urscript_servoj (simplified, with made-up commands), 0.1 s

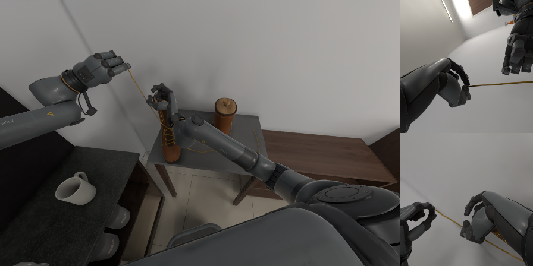R joints 24 27 -35 117 136 33 -23, 606 45 337, 53 82 20, 79 -57 23, 3, tips 17 33 107, 25 60 109, 6 44 75, -13 41 67. L joints 75 77 -85 102 44 51 -10, 629 91 441, 70 -72 -6, 58 61 -54, 0, tips 17 -41 108, 24 -52 110, 6 -45 65, -13 -42 58. Torso joints 634. Base. Camera 125 -21 630, 62 -17 -76, -27 -96 0
right: servoj([0.4102, 0.4631, -0.6064, 2.0382, 2.3717, 0.5812, -0.4062])
right: rq_move(248)
right: set_thumb([0.017, 0.033, 0.107])
right: set_index([0.025, 0.060, 0.109])
right: set_middle([0.006, 0.044, 0.075])
right: set_ring([-0.013, 0.041, 0.067])
left: servoj([1.3042, 1.3523, -1.4838, 1.7718, 0.7611, 0.8946, -0.1826])
left: rq_move(255)
left: set_thumb([0.017, -0.041, 0.108])
left: set_index([0.024, -0.052, 0.110])
left: set_middle([0.006, -0.045, 0.065])
left: set_ring([-0.013, -0.042, 0.058])
set_torso([0.634])
set_base([0.000, 0.000, 0.0000])

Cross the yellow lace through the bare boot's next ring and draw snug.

right: servoj([0.4461, 0.4283, -0.6155, 1.9954, 2.3656, 0.5814, -0.4049])
left: servoj([1.3040, 1.3518, -1.4841, 1.7707, 0.7610, 0.8952, -0.1823])
left: set_thumb([0.018, -0.046, 0.105])
left: set_index([0.024, -0.046, 0.106])
left: set_middle([0.006, -0.045, 0.066])
set_base([0.000, 0.000, -0.0001])
